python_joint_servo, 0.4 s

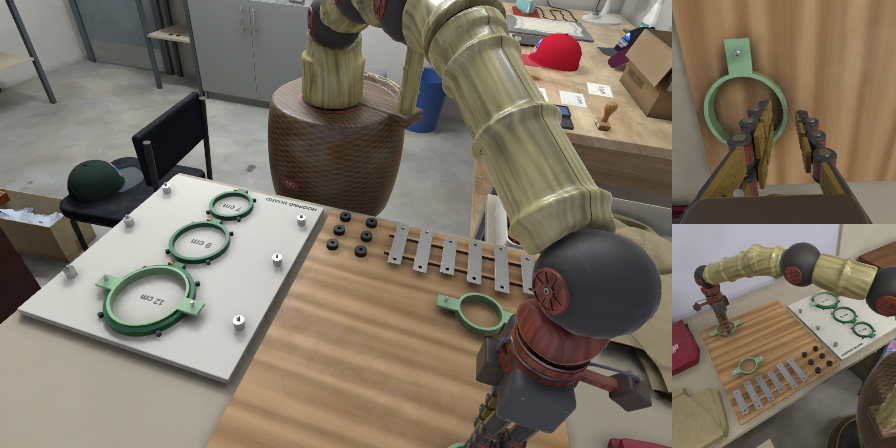R joints -52 65 8 39 0 67 121, 548 655 64, 0 0 -100, -94 -35 0, 24. Torso joints 214. Base. Camera 832 615 559, -62 -45 -64, -61 79 4
arm.servo_j([-0.903, 1.129, 0.148, 0.681, -0.005, 1.176, 2.117])
arm.gripper.move(0.024)
torso.move(0.214)
base.move(0.000, 0.000, 0.000)

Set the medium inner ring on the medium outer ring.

arm.servo_j([-0.903, 1.141, 0.147, 0.674, -0.004, 1.170, 2.117])
